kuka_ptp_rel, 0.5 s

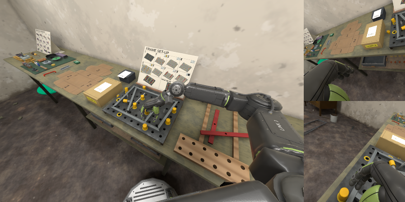R joints 74 45 -82 105 102 -52 -4, 418 -52 935, -31 20 -93, 48 88 3, 33, tips 15 22 124, 23 71 125, 6 71 125, -10 40 65, -22 39 59. L joints 74 108 -35 120 104 -86 20, 303 432 1178, 0 0 -100, -100 0 0, 96, tips 15 12 123, 21 -106 124, 4 -106 125, -13 -107 122, -28 -104 102. Torso joints 419. Base. Head -10 45. Camera 102 -12 1391, 70 -13 -71, -18 -98 0

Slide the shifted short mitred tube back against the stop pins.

R: PTP_REL {A1 3.61, A2 9.43, A3 -3.74, A4 14.43, A5 -25.84, A6 0.27, A7 21.58}
R: GRIP(32.8)
R: SET_ring({ring_x 0.0, ring_y 0.0, ring_z 1.1})
L: PTP_REL {A1 -0.01, A2 0.02, A3 -0.11, A4 -0.09, A5 -0.01, A6 0.08, A7 -0.11}
